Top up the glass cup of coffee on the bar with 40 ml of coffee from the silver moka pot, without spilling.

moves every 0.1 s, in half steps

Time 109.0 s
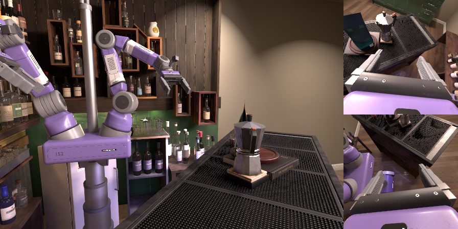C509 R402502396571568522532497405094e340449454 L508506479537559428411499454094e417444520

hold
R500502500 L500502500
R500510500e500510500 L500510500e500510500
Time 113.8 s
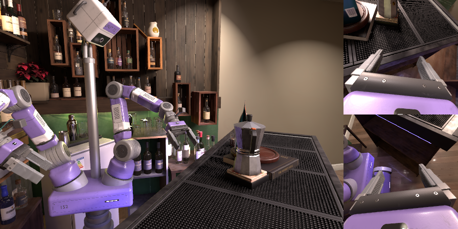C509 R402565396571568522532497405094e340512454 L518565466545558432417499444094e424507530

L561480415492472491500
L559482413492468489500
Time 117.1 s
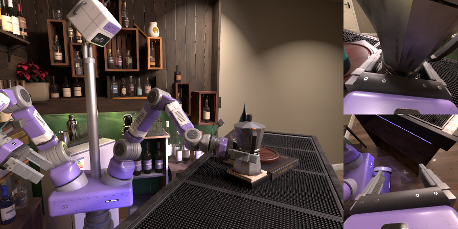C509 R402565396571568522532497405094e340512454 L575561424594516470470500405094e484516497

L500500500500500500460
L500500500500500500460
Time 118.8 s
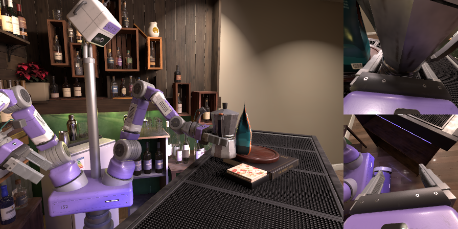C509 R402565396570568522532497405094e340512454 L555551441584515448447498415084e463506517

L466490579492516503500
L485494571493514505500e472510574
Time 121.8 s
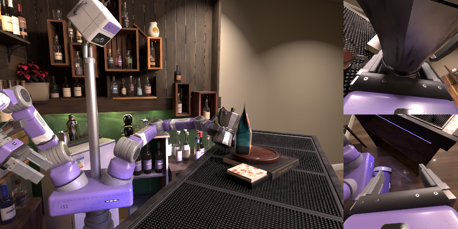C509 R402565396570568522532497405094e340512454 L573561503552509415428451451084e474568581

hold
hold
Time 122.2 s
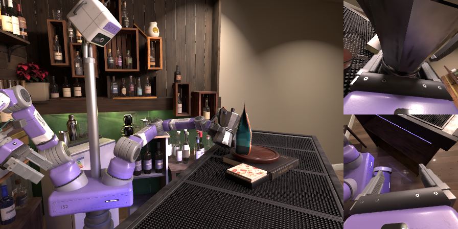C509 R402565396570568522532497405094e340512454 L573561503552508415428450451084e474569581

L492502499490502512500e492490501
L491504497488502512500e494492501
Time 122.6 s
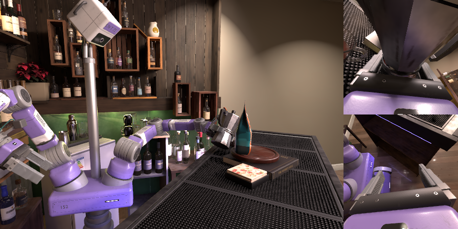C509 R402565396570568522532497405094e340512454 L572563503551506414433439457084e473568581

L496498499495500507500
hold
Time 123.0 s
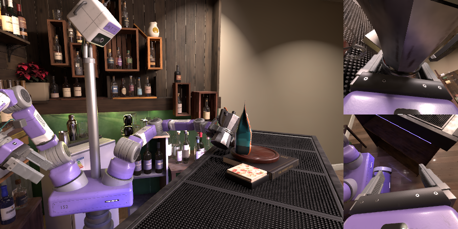C509 R402565396570568522532497405094e340512454 L571563503550506414435437458084e472568581

hold
hold
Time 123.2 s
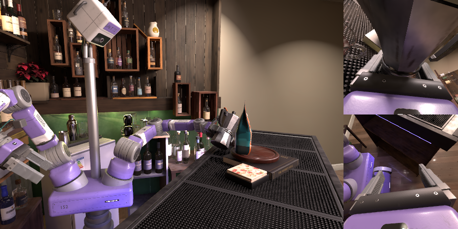C509 R402565396570568522532497405094e340512454 L571563503550506414435437458084e472568581

hold
L498494500
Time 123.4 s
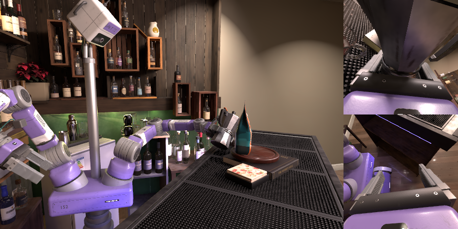C509 R402565396570568522532497405094e340512454 L571563503550506414435437458084e472568581

hold
hold
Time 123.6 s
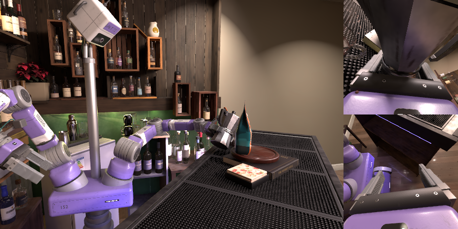C509 R402565396570568522532497405094e340512454 L571563503550506414435437458084e472568581

hold
L498498498496500503500
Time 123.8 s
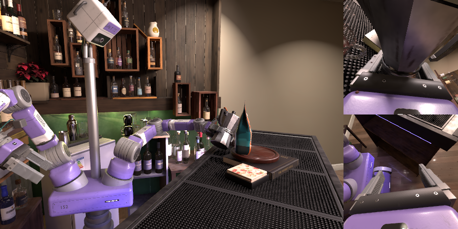C509 R402565396570568522532497405094e340512454 L571563503550506414435437458084e472568581

L497498496495498505500
L497498496495498505500e500490498
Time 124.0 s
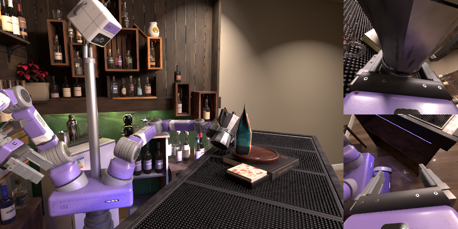C509 R402565396570568522532497405094e340512454 L571563502551505414437434459084e472568581

L498496498496500503500
hold
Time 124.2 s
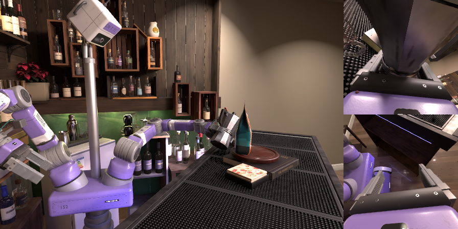C509 R402565396570568522532497405094e340512454 L571563502551504414438433460084e472567581

hold
L498496500498500502500
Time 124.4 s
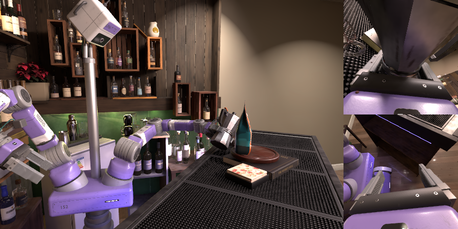C509 R402565396570568522532497405094e340512454 L571563502551504414438433460084e472567581

L496496499497500505500
L496498499497500505500
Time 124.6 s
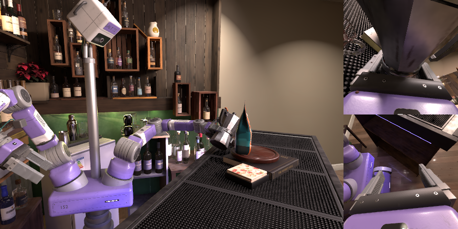C509 R402565396570568522532497405094e340512454 L571563502551504414439431461084e472567581

L498498498497500505500
hold
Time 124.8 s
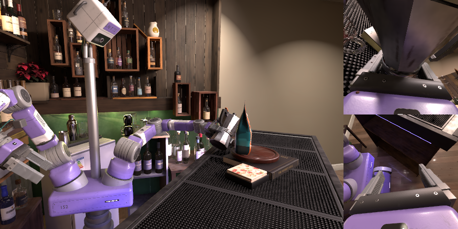C509 R402565396570568522532497405094e340512454 L571563502551504414441429462084e472567581

hold
hold
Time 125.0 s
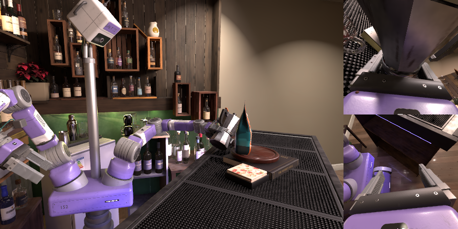C509 R402565396570568522532497405094e340512454 L571563502550504414441429462084e472567581

L498494500498502500500
hold
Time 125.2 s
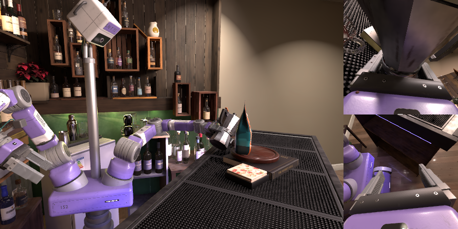C509 R402565396570568522532497405094e340512454 L570563502550503413441428463084e472567581

L500496500
L500496500500500500500
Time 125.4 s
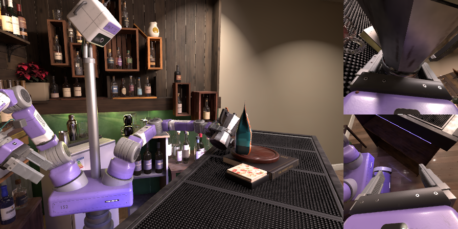C509 R402565396570568522532497405094e340512454 L571563502550503413441428463084e472567581

L498498500498500502500
hold
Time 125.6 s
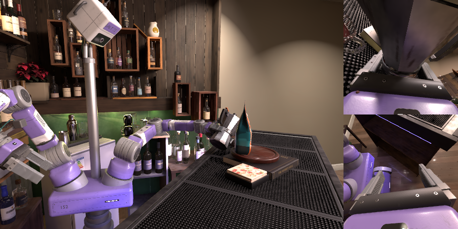C509 R402565396570568522532497405094e340512454 L570563502550503413442427464084e472567581

hold
hold
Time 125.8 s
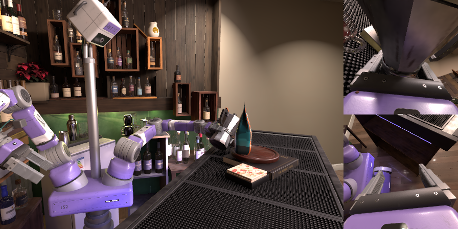C509 R402565396570568522532497405094e340512454 L570563502550503413442427464084e472567581

L500496500500498500500
hold
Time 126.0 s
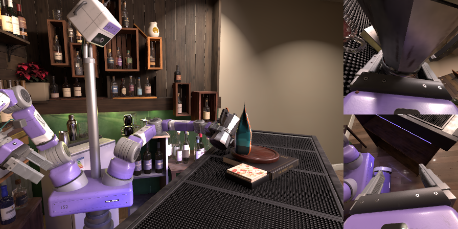C509 R402565396570568522532497405094e340512454 L571563502550503414442427464084e472567581

L498496498
hold
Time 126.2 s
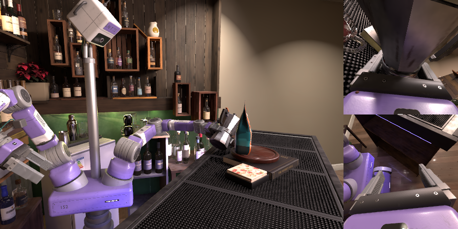C509 R402565396570568522532497405094e340512454 L571563502550503414442427464084e472567581

L498496500500500500500
hold
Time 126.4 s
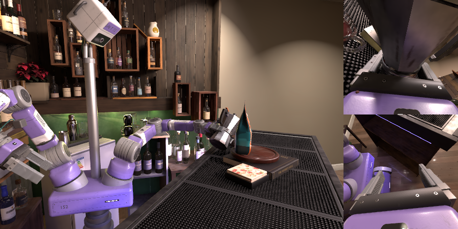C509 R402565396570568522532497405094e340512454 L571563502550503414442427464084e472567581

L500496502507500493500
L502496502513500484500
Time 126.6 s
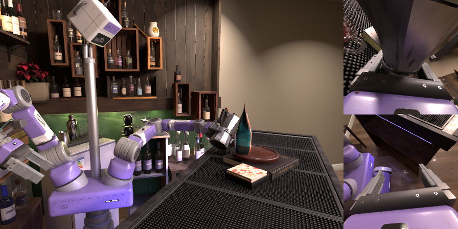C509 R402565396570568522532497405094e340512454 L571563502551504414440430461084e472566581

L505492503519500479500
L505492505519500479500
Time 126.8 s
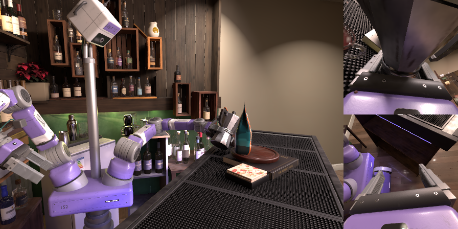C509 R402565396570568522532497405094e340512454 L571563502551506414434438457084e472566581

L505488507517500479500
L508486509515500479500
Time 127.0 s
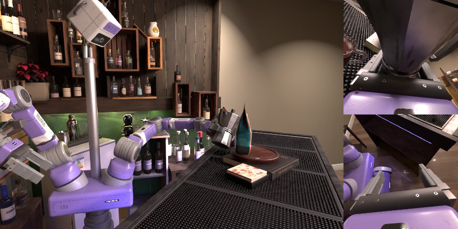C509 R402565396570568522532497405094e340512454 L572562503551508415430446453084e472565581

L505490505510500488500
hold
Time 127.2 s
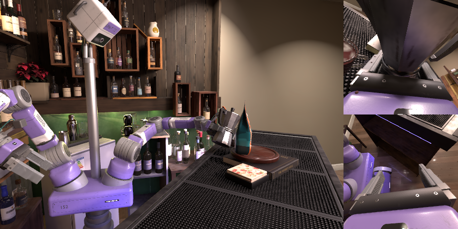C509 R402565396570568522532497405094e340512454 L573561504552509415428450452084e473564580

hold
hold
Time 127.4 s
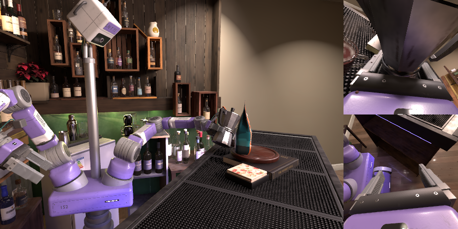C509 R402565396570568522532497405094e340512454 L573561504552509415428450451084e472564580

hold
hold
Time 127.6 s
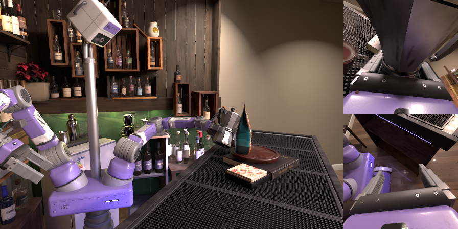C509 R402565396570568522532497405094e340512454 L573561504552509415428450452084e472564580

hold
hold
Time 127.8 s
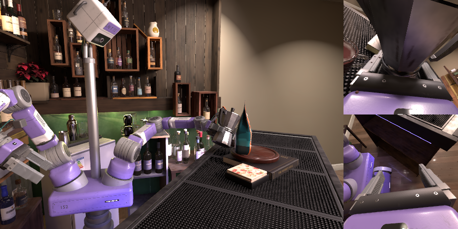C509 R402565396570568522532497405094e340512454 L573561504552509415428450452084e472564580

hold
hold
